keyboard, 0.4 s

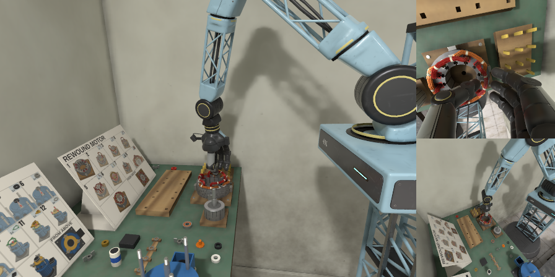R 24 432 955, 9 98 16, 42 -18 89, 20, tips 0 -23 176, 30 21 178, 0 21 178, -30 20 178. Base. Camera 1292, -1 30 95, 100 4 0

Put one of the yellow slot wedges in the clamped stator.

> r31
